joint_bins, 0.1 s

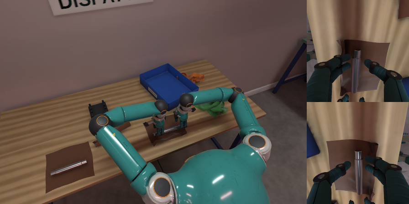R joints 103 50 -62 117 85 -98 -92, 443 -67 69, 15 0 -99, -99 -1 -15, 33, tips 0 -25 145, 12 25 146, -12 25 146. L joints 127 57 -91 118 -83 75 87, 445 75 71, 14 0 -99, 99 2 14, 31, tips 0 24 145, 12 -25 146, -12 -24 146. Torso joints 410. Base. Camera -138 345 977, 64 -27 -72, -38 -93 1

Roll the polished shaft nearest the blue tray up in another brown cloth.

130 129 125 128 134 130 129 57 128 131 128 128 126 128 128 125 128 128 129 129 129 133 129 127 62 128 129 128 128 128 128 128 128 128 128 128 128 128
